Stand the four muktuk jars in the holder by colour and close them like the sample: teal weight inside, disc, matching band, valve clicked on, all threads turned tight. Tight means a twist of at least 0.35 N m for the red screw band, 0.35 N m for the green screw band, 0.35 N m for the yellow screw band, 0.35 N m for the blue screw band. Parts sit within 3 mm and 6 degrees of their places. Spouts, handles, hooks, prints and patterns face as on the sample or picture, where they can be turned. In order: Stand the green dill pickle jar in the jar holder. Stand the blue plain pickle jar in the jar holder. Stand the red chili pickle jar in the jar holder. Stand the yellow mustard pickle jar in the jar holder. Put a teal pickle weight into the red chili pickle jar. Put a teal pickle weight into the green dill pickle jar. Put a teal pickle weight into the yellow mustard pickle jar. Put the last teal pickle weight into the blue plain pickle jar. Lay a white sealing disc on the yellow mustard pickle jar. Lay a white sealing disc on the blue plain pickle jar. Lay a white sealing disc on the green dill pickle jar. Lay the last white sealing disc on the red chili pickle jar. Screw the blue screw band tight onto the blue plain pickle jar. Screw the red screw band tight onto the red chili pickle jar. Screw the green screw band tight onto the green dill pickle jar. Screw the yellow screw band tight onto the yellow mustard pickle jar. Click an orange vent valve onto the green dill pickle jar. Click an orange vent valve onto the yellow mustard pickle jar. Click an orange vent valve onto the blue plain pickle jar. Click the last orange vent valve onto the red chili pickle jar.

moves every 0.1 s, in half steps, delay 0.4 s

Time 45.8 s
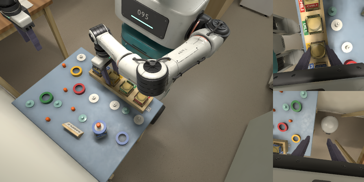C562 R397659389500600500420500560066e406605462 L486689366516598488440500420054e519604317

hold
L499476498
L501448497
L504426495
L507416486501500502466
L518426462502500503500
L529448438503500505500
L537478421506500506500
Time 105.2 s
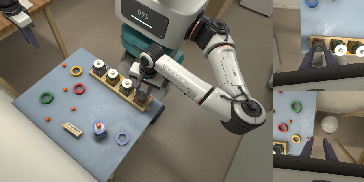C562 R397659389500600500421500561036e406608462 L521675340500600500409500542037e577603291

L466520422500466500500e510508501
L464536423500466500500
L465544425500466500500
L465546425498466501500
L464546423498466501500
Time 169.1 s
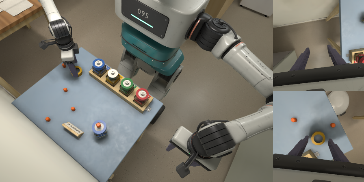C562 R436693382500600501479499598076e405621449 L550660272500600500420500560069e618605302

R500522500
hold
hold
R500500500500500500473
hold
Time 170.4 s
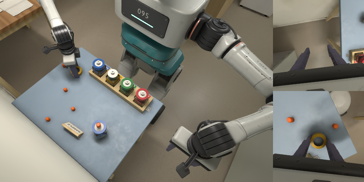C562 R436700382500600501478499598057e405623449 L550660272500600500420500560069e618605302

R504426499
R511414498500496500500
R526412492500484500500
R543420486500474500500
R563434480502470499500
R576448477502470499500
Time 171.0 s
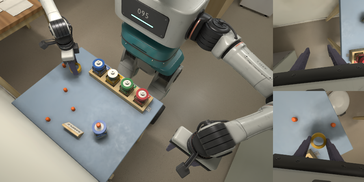C562 R437690381500600500478500598057e404619449 L550659272500600500420500560069e618605302

R584458476500470500500e508480406
R586464474500470500500e516476401
R586466474502468499500e523478401 Le501496502
R588466473501470497500
R589474472499470498500
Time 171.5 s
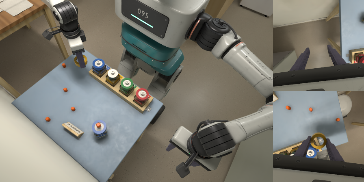C562 R450670377500600500457500590057e404613435 L550660272500600500420500560069e618605302

R585490473499470498500
R568526479499470498500
R546558486499470498500
R523562492499470498500
R508548497499472498500
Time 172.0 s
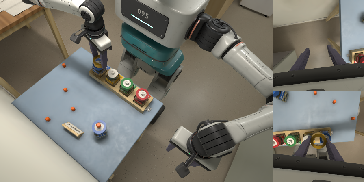C562 R475661370499600500432499574057e411607407 L550660272500600500420500560069e618605302

R500526500499482498500
R498508501
hold
hold
R500504500
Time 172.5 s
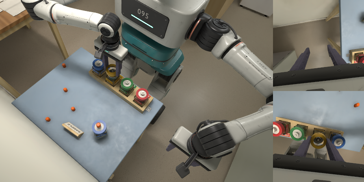C562 R486672366500600500414500552057e418614396 L550659272500600500420500560069e618605302

R502508499
R502512499
R500512500
R500512500
R500512500
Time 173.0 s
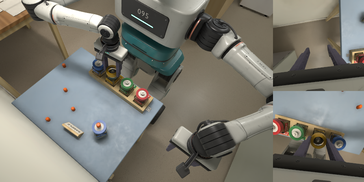C562 R486674367500600500413500549057e417615397 L550660272500600500420500560069e618605302

R500510500
R501508502
hold
hold
hold
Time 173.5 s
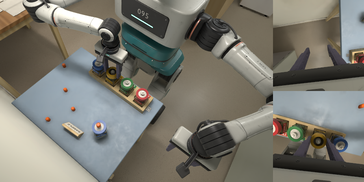C562 R486677366500600500413500549057e417617397 L550659272500600500420500560069e618605302

R501504502500544500500
R501504502500586500500
R501504502500602500500
R501504502499604498500
R501504502499604498500
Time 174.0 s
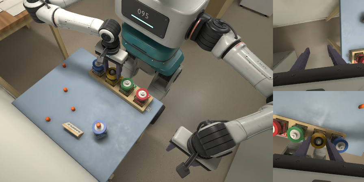C562 R486678366500600500413500549056e418617397 L550660272500600500420500560069e618605302

R501504502500604500500
R501504502500604500500e498500501
R501504502500604500500
R501504502500604500500
R501504502500604500500
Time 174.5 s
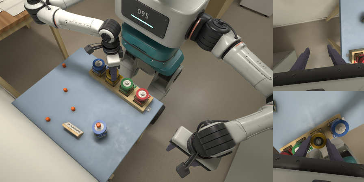C562 R486678366500600500485500599056e418619397 L550660272500600500420500560069e618605302

R501504502500606500500
R501504502500606500500
R501504502502604499500
R501504502502604499500
R501502502500604500500
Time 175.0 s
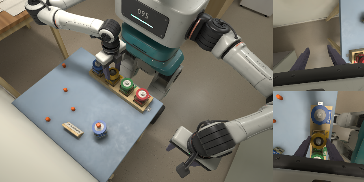C562 R486678366500600500573500568056e418620397 L550660272500600500420500560069e618605302

R501502502500604500500e499482498
R501502502500604500500
R501502502502604499500
R501502502502602499500
R501502502502602499500e502502499
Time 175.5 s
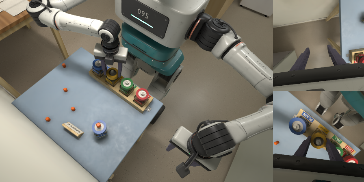C562 R486678366500600499597500477056e418622397 L550660272500600500420500560069e618605302

R501502502500604500500
R501502502502596499500
R501502502502558499500
R501502502502520499500
hold
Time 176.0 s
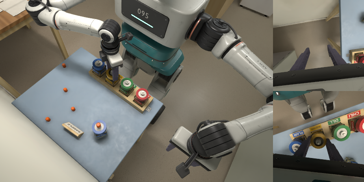C562 R486678366500600499525499403056e418621397 L550660272500600500420500560069e618605302

hold
R501502502502500499510
hold
hold
hold
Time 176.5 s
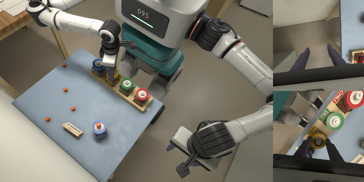C562 R486678366500600499489499401056e418622397 L550659272500600500420500560069e618605302

hold
R500500500500500500500
R500498500500476500500
R500498500500430500500
R500500500500400500500
R500500500500394500500
R499500498500392500500
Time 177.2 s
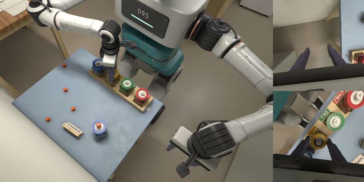C562 R486679366500600500489500401066e418622397 L550659272500600500420500560069e618605302

R499500498500392500500
R500500500500392500500
R500500500500392500500
R500500500499390498500
R500500500499390498500
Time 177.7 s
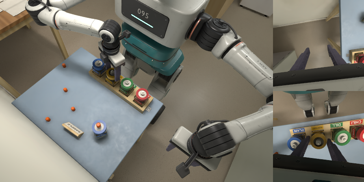C562 R486678366500600500568500427066e418620397 L550659272500600500420500560069e618605302

R500500500500392500500
R500500500500392500500
R500500500500392500500
R500500500500392500500
R500500500500392500500e499486498
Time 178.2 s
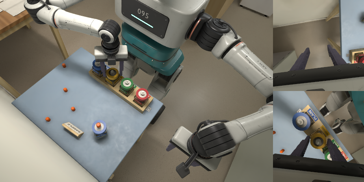C562 R486678366500600500598500521066e417619397 L550659272500600500420500560069e618605302

R500500500500392500500
R500500500500392500500
R500500500500392500500
R500500500500392500500
R500500500500392500500
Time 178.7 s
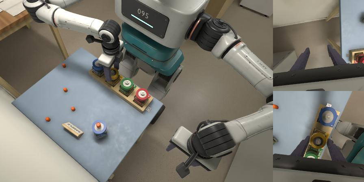C562 R486678366500600500532500595066e417616397 L550660273500600500420500560069e618605302

R500500500500390500500
R500500500500390500500
R500500500500392500500
R500500500500392500500
R500500500500392500500
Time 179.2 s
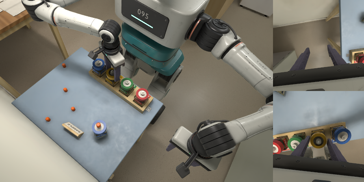C562 R486678366500600500435500576066e417615397 L550659272500600500420500560069e618605302

R500500500500392500500
R500500500500392500500e500490500
R500500500500392500500 Le499504498
R499500498498416501500
R500500500500460500500
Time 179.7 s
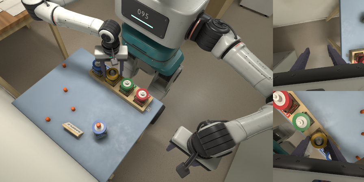C562 R486678366500600500401500483066e417614397 L550659272500600500420500560069e618605302

R500500500500490500500
hold
R500500500500500500479
hold
hold
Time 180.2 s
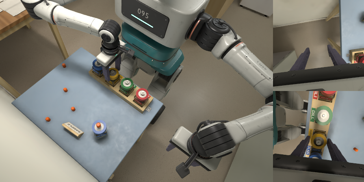C562 R486678366500600500443500418066e417613397 L550660272500600500420500560069e618605302

hold
hold
hold
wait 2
R499500503500546500500
R499500503500592500500
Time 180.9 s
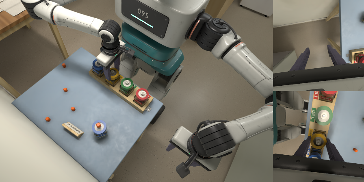C562 R486678366500600500444500417056e417613397 L550660272500600500420500560069e618605302

R501502502500608500500
R501502502503610501500
R501502502502608499500
R501502502502608499500
R501502502502610499500e498502501
R501502502502610499500
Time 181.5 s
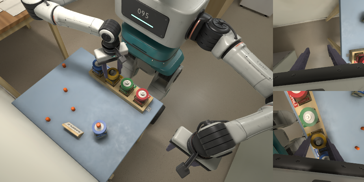C562 R486678366500600499405499469056e417614397 L550659272500600500420500560069e618605302

R501502502502608499500
R501502502502608499500
R501502502502608499500
R501502502502608499500
R501502502502610499500
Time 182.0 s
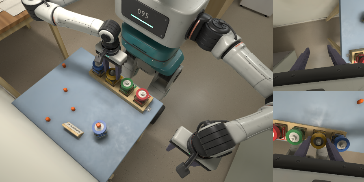C562 R486679366500600499425500566056e417615397 L550660272500600500420500560069e618606302

R501502502502610499500
R501502502502608499500
R501502502502608499500e500500500
R501502502502608499500
R501502502500608500500
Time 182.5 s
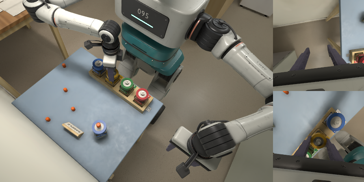C562 R486679366500600500518500598056e417617397 L550660272500600500420500560069e618606302

R501502502499610498500
R501502502499610498500
R503502501502608499500
R503502501502608499500
R501502502500608500500
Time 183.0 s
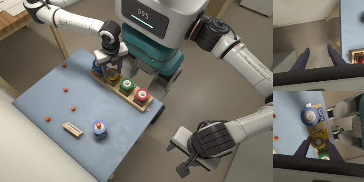C562 R486679366499600500594501535056e418618397 L550660272500600500420500560069e618606302

R501502502499604498500
R501502502499582498500
R501502502500554500500
R500502500500534500500
R500502500502522499500
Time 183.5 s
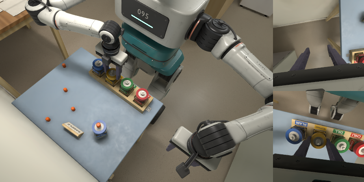C562 R486679366500600500579500438056e418620397 L550660272500600500420500560069e618606302

R500502500500518500500
R501502502500518500500
R501502502500520500500
R501502502500520500500
R500500500500498500500
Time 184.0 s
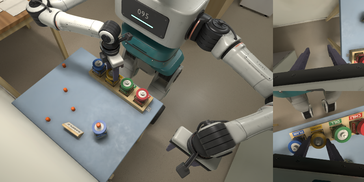C562 R486679366500600500547500412056e418622397 L550660272500600500420500560069e618606302

hold
hold
hold
hold
R500500500500498500512
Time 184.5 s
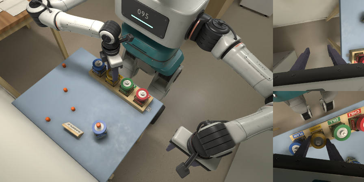C562 R486679366500600500541500409056e418622397 L550660272500600500420500560069e618606302

hold
hold
hold
hold
hold
R496476498
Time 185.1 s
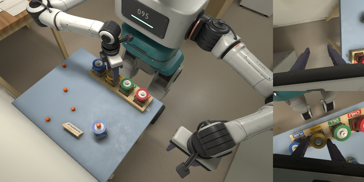C562 R486679366500600500542500409068e418622397 L550659272500600500420500560069e618606302

R491454494500500500467e493462500
R473450477500496500500e488454508
R454460459500490500500
R439488447500488500500
R431516442500488500500
R431532442498488501500
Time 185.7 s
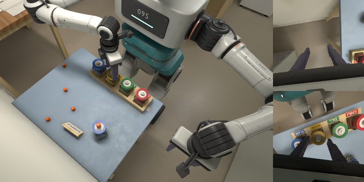C562 R484673365500600500542500409068e418618397 L550659272500600500420500560069e618606302

R431536442498488501500
R431536442498490501500
R433536441498490501500
R433536441498488501500
R433536441498488501500
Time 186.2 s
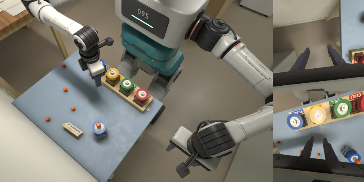C562 R467674350500600500552500415035e414616402 L550660273500600500420500560069e618606302

R438540445498488501500
R445544453498488501500
R461544466498488501500
R480538480498488501500
R495522492
